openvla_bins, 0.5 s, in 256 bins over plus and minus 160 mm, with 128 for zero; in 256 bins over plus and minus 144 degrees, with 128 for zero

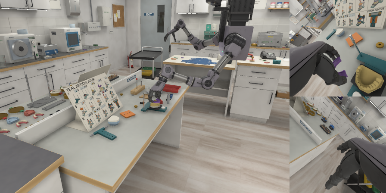R 291 -634 2212, 0 93 37, -99 -6 15, 96, tips 15 -12 123, 26 105 124, 5 106 125, -16 106 122, -40 102 103. L 74 20 1400, 0 93 37, 73 -25 63, 63, tips 15 -7 124, 24 -86 125, 5 -85 125, -12 -43 55, -28 -41 51. Base. Camera 650, 0 -93 -37

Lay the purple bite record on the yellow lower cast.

128 128 128 128 128 128 255 128 128 128 128 128 128 128 128 128 128 128 128 128 128 128 125 123 178 128 109 120 129 128 128 128 128 128 128 128 128 128 128 128 128 128 128 128 128 128 128
